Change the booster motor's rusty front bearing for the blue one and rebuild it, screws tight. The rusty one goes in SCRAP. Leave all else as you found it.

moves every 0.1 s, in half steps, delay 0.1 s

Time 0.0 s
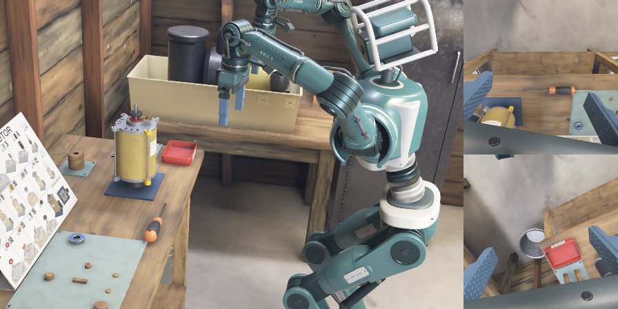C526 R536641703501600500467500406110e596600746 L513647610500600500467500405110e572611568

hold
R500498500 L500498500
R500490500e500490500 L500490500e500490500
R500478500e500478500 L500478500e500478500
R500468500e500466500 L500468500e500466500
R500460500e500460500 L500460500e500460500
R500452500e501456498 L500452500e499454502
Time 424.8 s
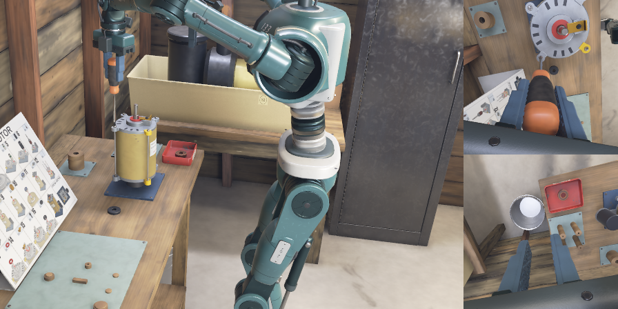C526 R480636734500600500489500401025e538592779 L430640648500600499582499443029e475572590

L499508498500622500500e491520487
L499508498500622500500e491522487
L498506499500622500500e493520490
L498506499499622502500
L498506499499622502500e493520490
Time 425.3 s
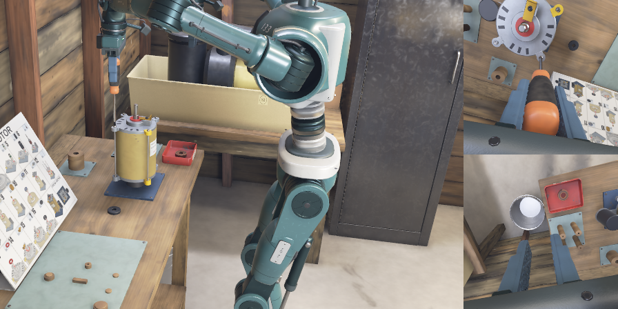C526 R480636734500600500489500401025e538592779 L430641648500600500490500401029e473576587

L498506499500620500500
L496506499500622500500e496516493
L496506499502622501500
L498506499501622502500
L498506499501622502500e496514493
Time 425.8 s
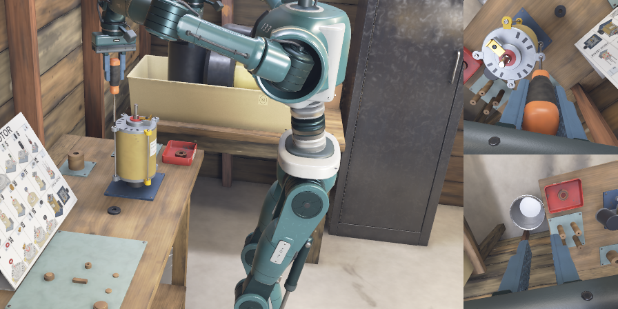C526 R480636734500600500489500401025e538592779 L430641648500600500407500463029e472580586

L496506499499622502500
L496506501500622500500
L496506501500622500500e497516497
L498506499502622501500
L498506499501620502500e497512495
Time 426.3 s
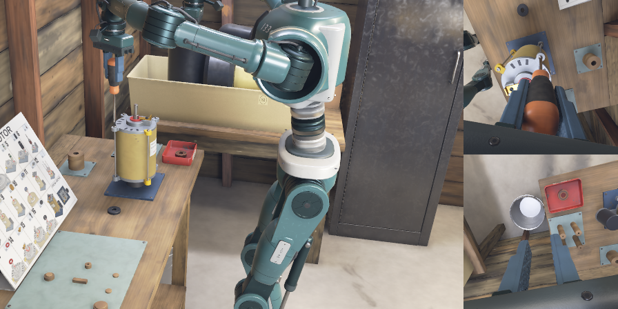C526 R480636734500600500489500401025e538592779 L430641648501600500424501565029e471584585

L498506501501622502500
L498506501499622502500e496514499
L498506501499622502500
L498506501502614501500e498506499
L498506501502574501500
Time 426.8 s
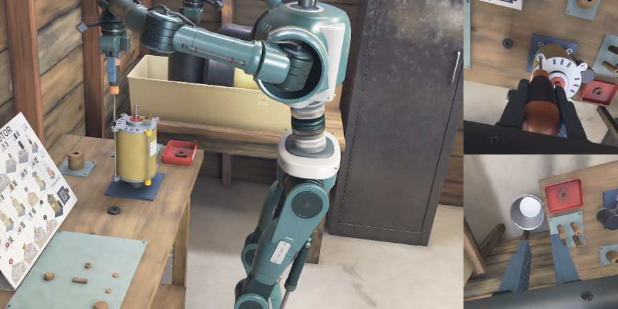C526 R480636734500600500489500401025e538592779 L430641648501600500522500598029e470587585

L498506501
hold
hold
L498494499
L498486499502494501500
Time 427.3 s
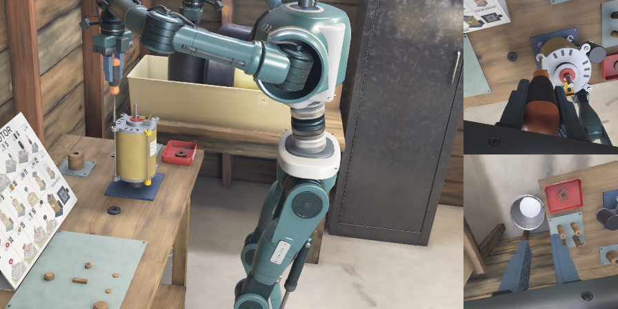C526 R480636733500600500489500401025e538592779 L430641648501600500551500586029e470587585

L498482499502454501500
L500488500500408500500
L500492500500386500500e504484501
L500494500500380500500e504482501
L501494498500380500500
